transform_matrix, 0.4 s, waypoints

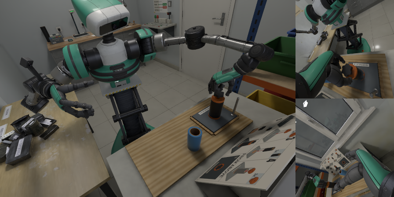R 470 -148 344, 17 98 -12, 95 -19 -24, 96, tips 15 -12 123, 21 106 124, 4 106 125, -13 107 122, -28 104 102. L 510 382 179, 0 1 -100, 72 70 1, 36, tips 15 -12 125, 14 -81 125, 6 -43 74, -10 -40 66, -22 -39 59. Camera 909 -77 591, -77 22 -60, 36 92 -13
right matrix: 0.258 0.952 0.168 0.470 0.070 -0.191 0.979 -0.148 0.964 -0.240 -0.116 0.344; gripper: 0.096; thumb: 0.015 -0.012 0.123; index: 0.021 0.106 0.124; middle: 0.004 0.106 0.125; ring: -0.013 0.107 0.122; little: -0.028 0.104 0.102
left matrix: -0.698 0.716 0.004 0.510 0.716 0.698 0.009 0.382 0.004 0.010 -1.000 0.179; gripper: 0.036; thumb: 0.015 -0.012 0.125; index: 0.014 -0.081 0.125; middle: 0.006 -0.043 0.074; ring: -0.010 -0.040 0.066; little: -0.022 -0.039 0.059

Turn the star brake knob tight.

right matrix: 0.257 0.952 0.167 0.469 0.070 -0.191 0.979 -0.147 0.964 -0.240 -0.116 0.344
left matrix: -0.993 0.114 -0.003 0.509 0.114 0.993 0.005 0.382 0.004 0.004 -1.000 0.177; index: 0.015 -0.082 0.125; ring: -0.010 -0.041 0.066; little: -0.021 -0.039 0.059
